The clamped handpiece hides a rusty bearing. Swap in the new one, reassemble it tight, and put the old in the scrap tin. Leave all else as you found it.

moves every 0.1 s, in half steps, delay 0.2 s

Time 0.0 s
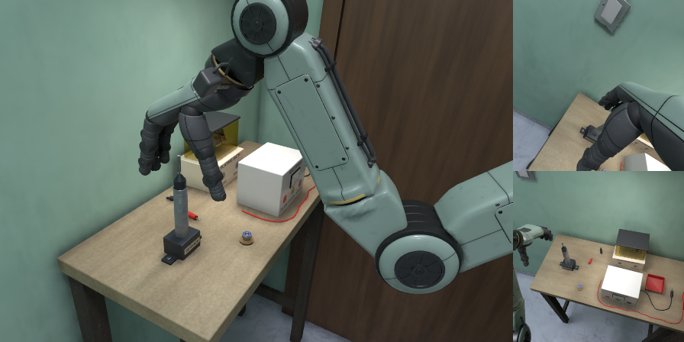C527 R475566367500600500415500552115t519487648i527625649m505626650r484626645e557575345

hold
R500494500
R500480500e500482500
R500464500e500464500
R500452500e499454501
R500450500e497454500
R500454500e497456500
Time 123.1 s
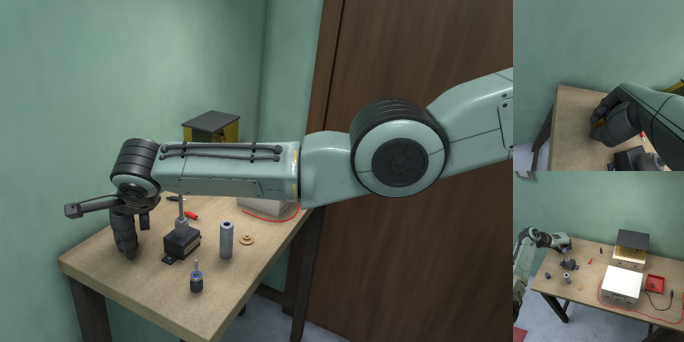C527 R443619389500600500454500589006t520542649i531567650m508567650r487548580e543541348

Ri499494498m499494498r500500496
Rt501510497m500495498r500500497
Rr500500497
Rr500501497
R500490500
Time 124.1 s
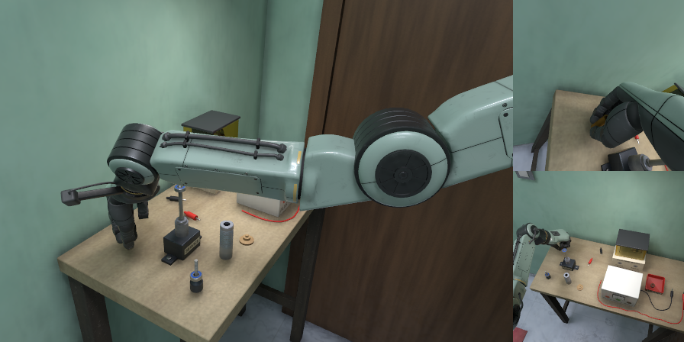C527 R443611389500600500454500589004t520544648i531567650m508566650r487550570e545544347

R524422507r500502499
R531416509
R540414511
R547416513
R552426513
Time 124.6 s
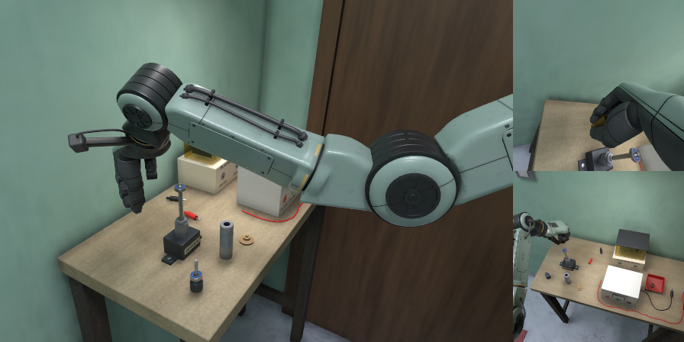C527 R450590390499600500454499589004t520544648i531567650m508566650r487552568e550551348

R555446513
R554472511
R548500511
R538516510
R525518506
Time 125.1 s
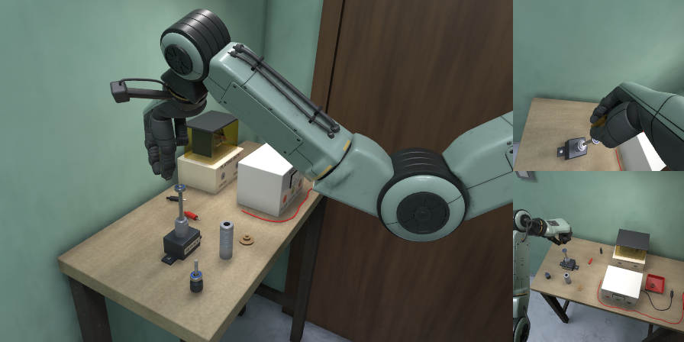C527 R464576393499600500454499589004t520544648i531567650m508566650r487552568e556557349

R513510501
hold
R500500500
hold
hold
hold
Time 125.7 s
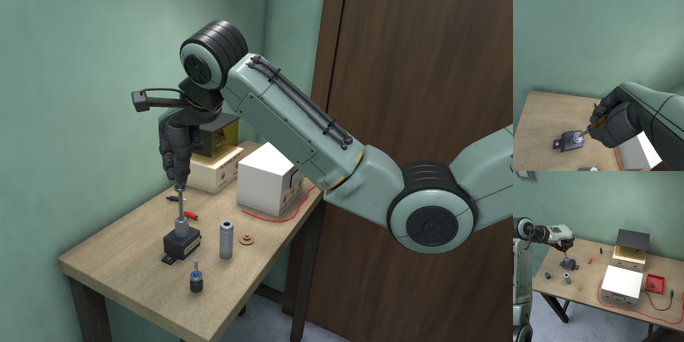C527 R469579395500600500454500589004t520544648i531567650m508566650r487552568e560562350

R501502499
R501504496
R501506496
R501508499
R500508500
R500508500
R500508500
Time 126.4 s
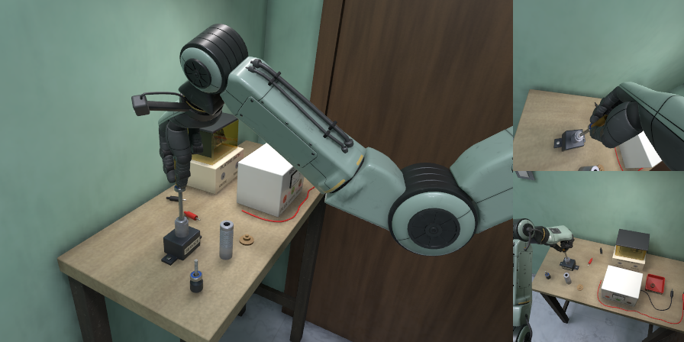C527 R469580394500600500454500589004t520544648i531567650m508566650r487552568e561562349

hold
hold
hold
R501506499t500511497i498492497m500494497
R501514499t501513496
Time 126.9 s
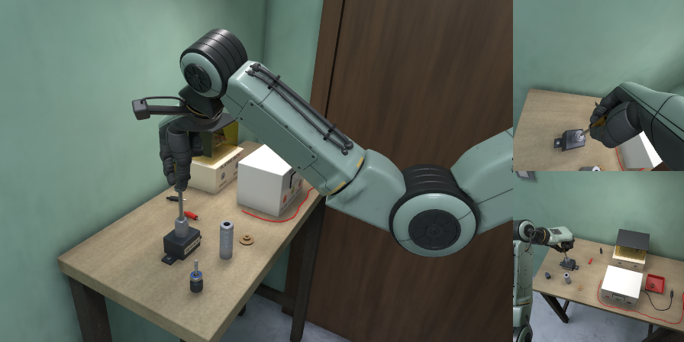C527 R469581394500600500454500589004t520544648i531567650m508566650r487552568e561563349

R501518499
R500524500
R499530499
R500536497
R500540497
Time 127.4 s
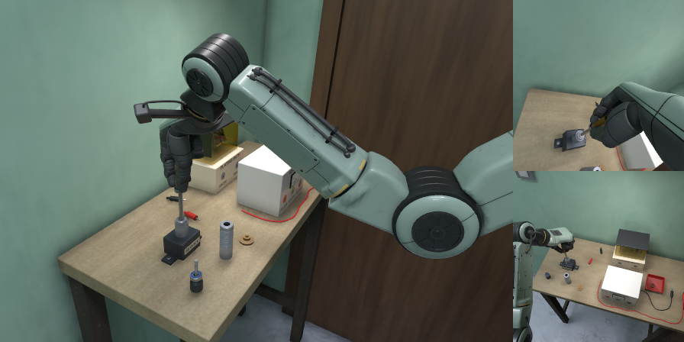C527 R469583394499600501454499589003t520544648i530566650m508566649r487552568e562563349

R500544497
R500544497
R500546497
R500546497
R500546497
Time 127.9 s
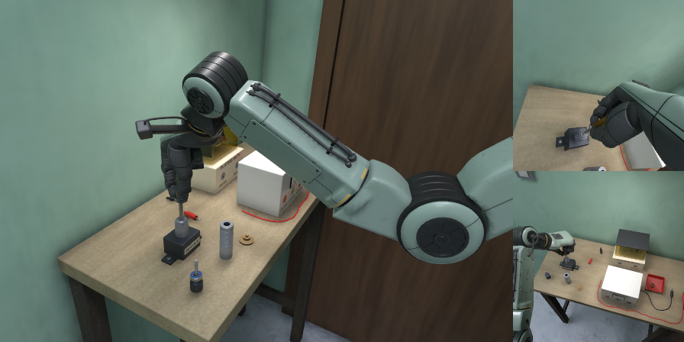C527 R469589394499600501454499589003t520544648i530566650m508566648r487552568e564565349

R500546497
R500546497
R500546497
R500546497
R500544497
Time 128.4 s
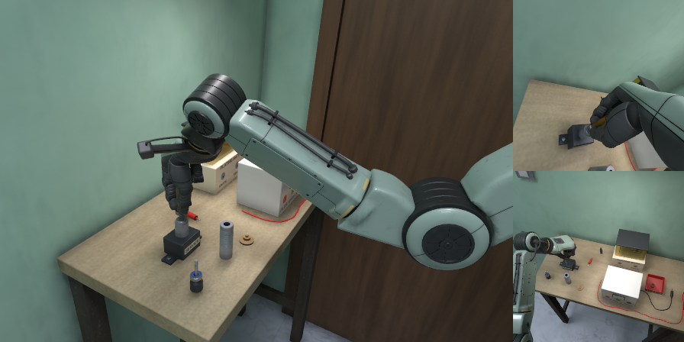C527 R469596394499600501454499589003t520544648i530566650m508566648r487552568e565567348

R501550496t501515495m499495499
R501550496
hold
hold
R504534496
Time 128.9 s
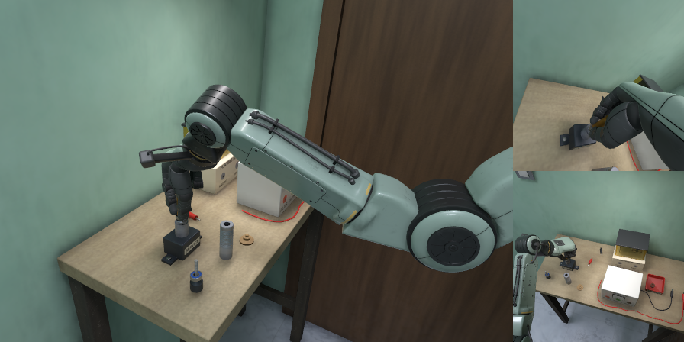C527 R469598395498600502454497589003t519542648i530564649m508564646r487552568e566568348

R504522496
R503512497
R504502496
R503502497
hold
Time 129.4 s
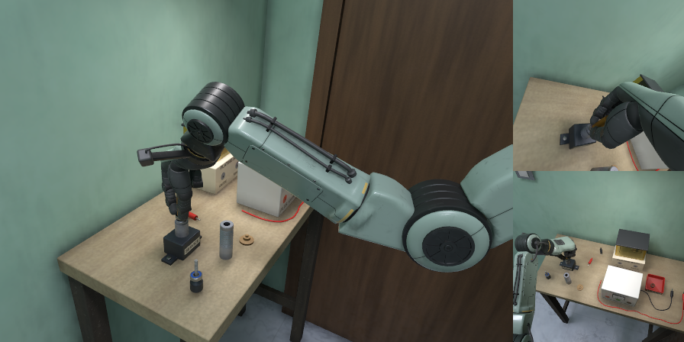C527 R469598395500600501454499589003t519543648i530565649m507565647r487552568e566568348

hold
R500500500500500500500
hold
hold
hold
Rt501509498i499496499m500496499
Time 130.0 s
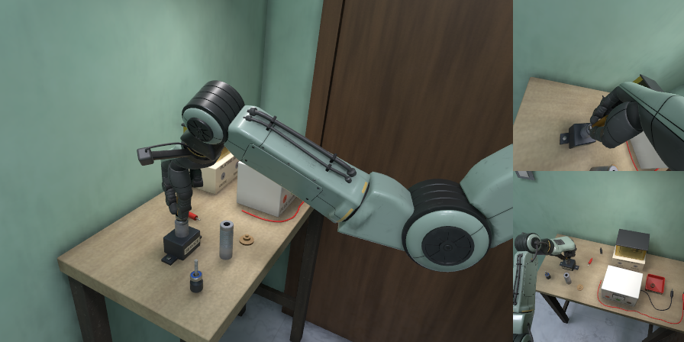C527 R469598394500600501454499589003t519543648i530566650m507565648r487552568e566568348

R501502499t500501500i500499500m500499500
R503504497497500500500t500499500i500501500m500501500
hold
Rt500499499i500500499m500501500
Ri500500499m500502500
Rt500496500i499503500m500505501
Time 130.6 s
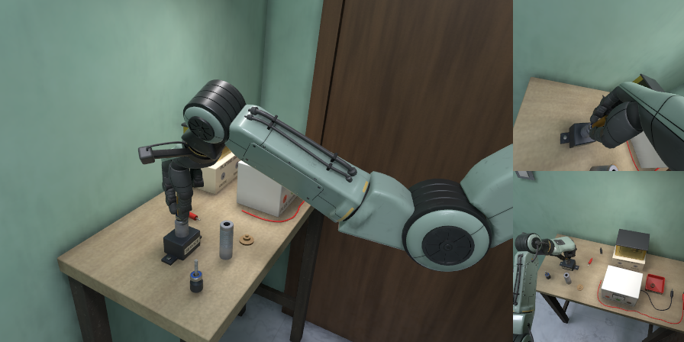C527 R469598394500600500454500589006t520542649i531568650m507566648r487552568e566568348

Rt500492501i500510500m500511502r500498505
Ri500512500m501514503r500499506
Rt500496500m501515502r500499506
Ri500503500m501512502r500499506
R499500501i500499500m500501500r500498505
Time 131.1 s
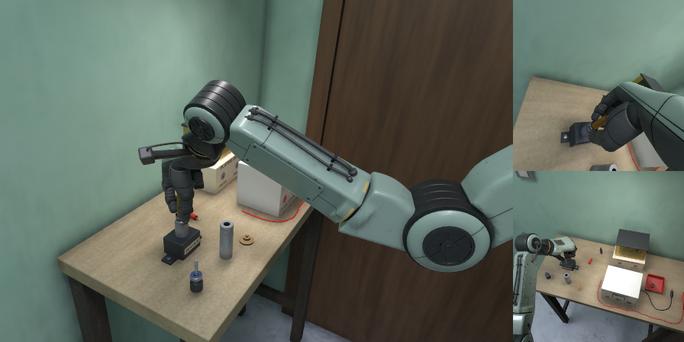C527 R469598394500600500454500589020t519535649i531576650m507572648r487551571e566568348

Ri500498500m500496500r500498505
hold
R500490500i500499500
R500472500
R500450500
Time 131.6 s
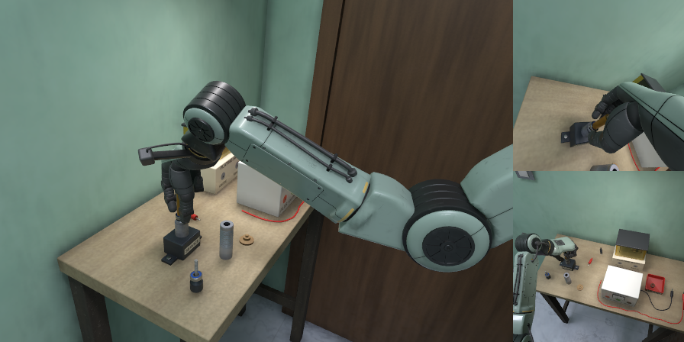C527 R469598394500600500454500589026t519534648i531579650m508579650r487548579e566568348

R500436500
R500428500
R500432500
R506444489
R517462463
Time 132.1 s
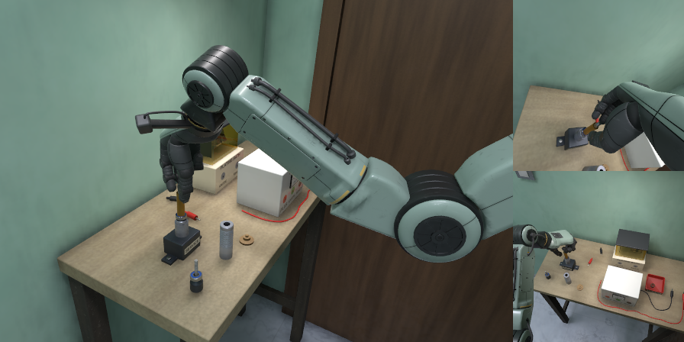C527 R469584394500600500454500589025t519534648i531578650m508579650r487548579e562564349

R528486441
R533520428501502499500
R530552428
R526578435
R521584445
